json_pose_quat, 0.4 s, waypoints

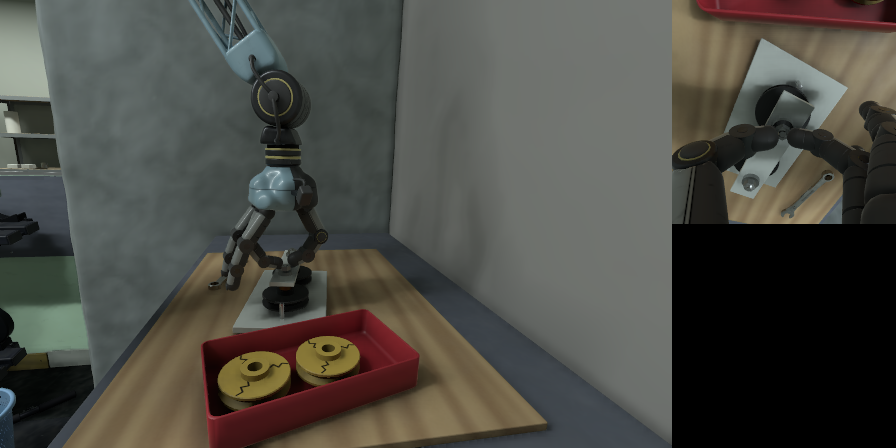R 630 182 103, 0 1 -100, -96 -29 0, 8, tips 0 -18 158, 30 94 176, 0 14 161, -30 95 176. Camera 629 -373 299, 16 96 -21, 99 -16 2
{"arm": {"position": [0.630, 0.182, 0.103], "rotation": [0.004, -0.802, 0.598, 0.001], "gripper": 0.008, "thumb": [0.000, -0.018, 0.158], "index": [0.030, 0.094, 0.176], "middle": [0.000, 0.014, 0.161], "ring": [-0.030, 0.095, 0.176]}}

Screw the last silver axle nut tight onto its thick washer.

{"arm": {"position": [0.630, 0.182, 0.104], "rotation": [0.002, -0.800, 0.599, 0.002], "gripper": 0.014, "thumb": [0.000, -0.020, 0.158], "index": [0.030, 0.096, 0.175], "middle": [0.000, 0.017, 0.161], "ring": [-0.030, 0.097, 0.175]}}
